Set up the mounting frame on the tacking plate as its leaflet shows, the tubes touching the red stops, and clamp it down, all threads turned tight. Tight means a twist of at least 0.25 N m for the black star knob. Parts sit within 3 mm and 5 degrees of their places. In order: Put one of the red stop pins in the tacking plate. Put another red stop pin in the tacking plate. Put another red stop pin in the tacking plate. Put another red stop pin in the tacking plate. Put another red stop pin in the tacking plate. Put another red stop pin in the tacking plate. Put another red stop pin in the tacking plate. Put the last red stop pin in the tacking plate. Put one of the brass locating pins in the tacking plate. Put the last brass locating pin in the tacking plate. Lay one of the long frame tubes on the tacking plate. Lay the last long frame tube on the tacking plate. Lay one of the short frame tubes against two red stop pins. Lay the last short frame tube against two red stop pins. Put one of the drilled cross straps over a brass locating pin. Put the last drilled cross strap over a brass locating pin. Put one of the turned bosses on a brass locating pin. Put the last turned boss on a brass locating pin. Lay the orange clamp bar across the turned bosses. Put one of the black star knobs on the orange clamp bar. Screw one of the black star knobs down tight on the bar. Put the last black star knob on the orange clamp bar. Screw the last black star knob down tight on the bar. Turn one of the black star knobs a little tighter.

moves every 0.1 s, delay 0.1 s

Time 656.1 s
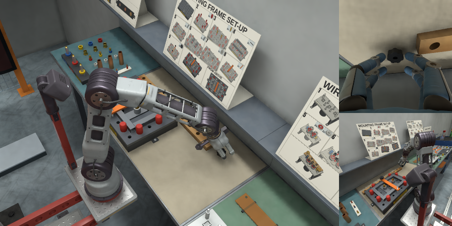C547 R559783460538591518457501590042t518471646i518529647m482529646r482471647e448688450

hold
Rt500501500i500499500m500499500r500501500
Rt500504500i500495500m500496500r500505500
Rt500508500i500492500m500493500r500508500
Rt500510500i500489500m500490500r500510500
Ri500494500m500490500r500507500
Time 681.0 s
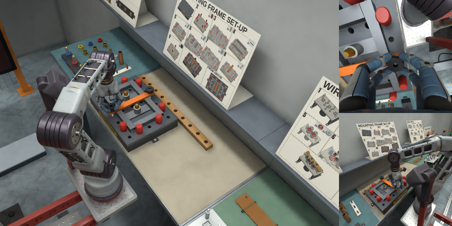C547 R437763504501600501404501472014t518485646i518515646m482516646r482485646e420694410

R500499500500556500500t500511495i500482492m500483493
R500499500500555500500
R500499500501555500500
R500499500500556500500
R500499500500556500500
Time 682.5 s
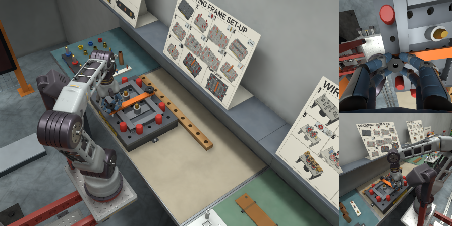C547 R437763504500600500593500537013t519486645i518515646m482515645r482485646e420693411

R500499500500556500500
R500499500500556499500r501518492
R500499500500555499500
R500499500501555500500
R500499500501555500500
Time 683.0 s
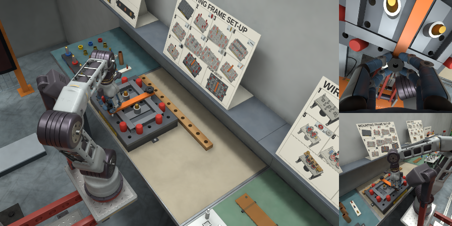C547 R437763504500600500581500441013t519486645i518515646m482515645r482485646e420693411

R500499500500555500500t500505498i500491497m500492497r500509497
R500499500500556500500t500500499i500499500m500499500r500501500
R500499500500544500500t500499500i500501500m500501500r500499500
R500499500500522500500
Rt500499500i500501500m500500499r500499500
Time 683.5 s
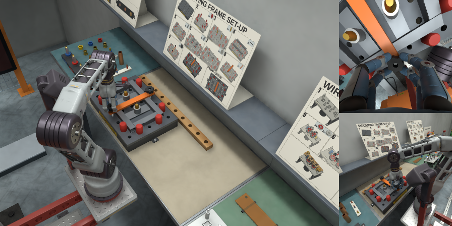C547 R437763504500600500506500400016t519484645i518516646m482517646r482483646e419694411

Rm500501500
Rt500495500i500505500m500504500r500495500
Rt500493501i500507500m500506501r500493500
Rt500495501m500506501
R500500500500495500500i500503500m500503500r500497500
R500500500500475500500m500501500
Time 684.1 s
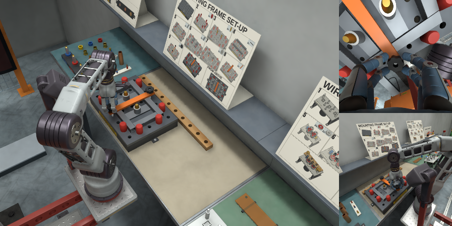C547 R437763504500600500504500400029t519477646i518523646m482523647r482477646e419694411

R500500500500456500500
R500500500500447500500
R500500500500445500500
R500500500500444500500
R500500500500444500500t499499500
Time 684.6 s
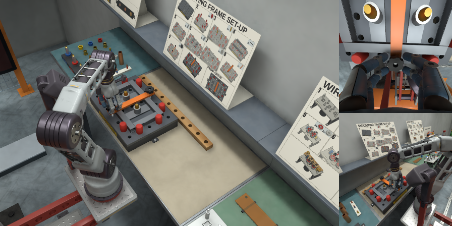C547 R437763504500600500570500429031t519477646i518524646m482524646r482476646e420694411

R500500500499445500500
R500500500499445500500
R500500500500445500500
R500500500500445500500
R500500500500445500500
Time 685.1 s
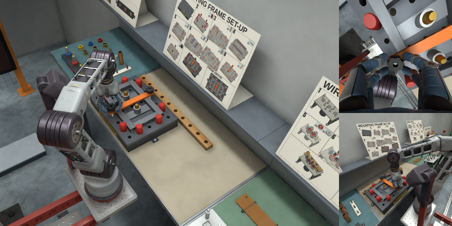C547 R437763504500600500598500522031t518476646i518524646m482524646r482476646e420693411

R500500500500444500500
R500500500500444500500
R500500500499445500500
R500500500499445500500
R500500500499445500500
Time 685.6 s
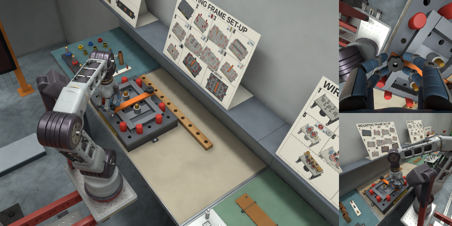C547 R437763504501600500533499594031t518476646i518524646m482524646r482476646e420694410

R500501500500445500500
R500501500500445501500
R500500500499444500500
R500500500499444500500
R500500500500445500500
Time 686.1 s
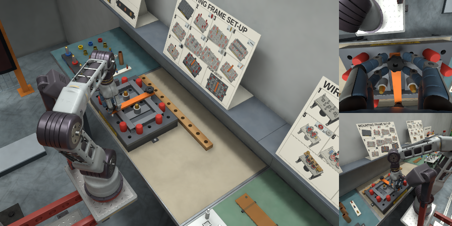C547 R437763504501600500437500578031t518476646i518524646m482524646r482476646e420694410

R500500500500445500500
R500500500500445500500
R500500500499445500500
R500500500499445500500
R500500500500444500500t500502500i500498500m500498500r500502500
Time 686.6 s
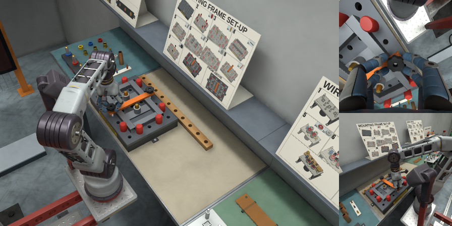C547 R437763504500600501401500488031t518476646i518524646m482524646r482476646e420694410

R500500500500444500500t500505500i500495500m500495500r500504500
R500500500500450500500r500504500
R500500500500470500500t500505500i500495500m500495500r500504500
R500500500500489500500t500505500i500495500m500495500r500504500
Rr500504500
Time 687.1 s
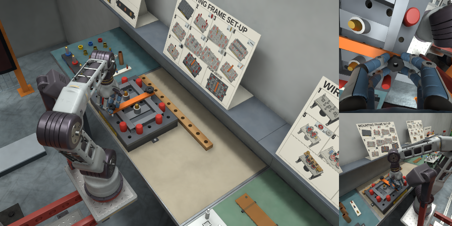C547 R437763504500600501445501417022t518481646i518519646m482519646r482480646e420694410

R500500500500505500500t500501500i500499500m500499500r500501500
R500500500500525500500t500506497i500491496m500491496r500508497
R500500500500545500500t500511495i500484493m500484493r500514494
R500500500500554500500t500512495i500484493m500483493r500515494
R500500500500555500500t500509497i500487495m500487495r500512496
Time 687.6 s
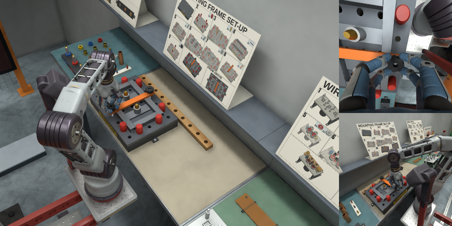C547 R437763504500600500421500438015t518484646i518516646m482516646r482484646e420694410

R500499500500555500500t500510496i500486494m500486494r500513495
R500499500500556500500t500511496i500484494m500484494r500515494
R500499500501556500500t500512495i500483493m500483493r500516493
R500499500501556500500t500511495
R500499500500555500500
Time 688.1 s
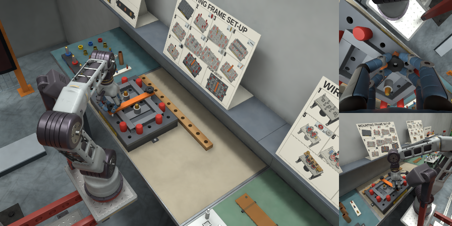C547 R437763504500600500406500534014t519485646i518515645m482514646r482485645e420694410

R500499500500555500500
R500499500500556500500
R500499500500556500500
R500499500500555500500
R500499500501555500500
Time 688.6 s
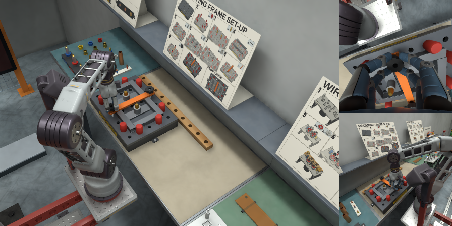C547 R437763504500600500479500598013t519486645i518515645m482514645r482485645e420693411

R500499500501556499500
R500499500500556500500
R500499500500555500500
R500499500500555500500
R500499500500556500500
